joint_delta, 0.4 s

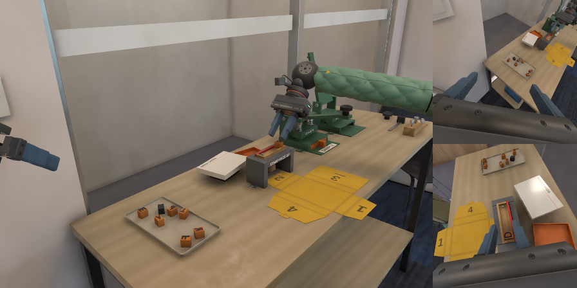R joints 83 54 -76 88 -55 84 -72, 824 -292 133, -17 65 -74, 97 25 0, 32. L joints 36 57 5 131 -93 91 6, 615 364 300, 59 -50 -63, -67 -74 -4, 110. Torso joints 509. Camera 99 313 478, 82 -44 -37, -49 -87 -4

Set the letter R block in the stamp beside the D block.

R537521477643433344757500 L505501498499502501501500 T497
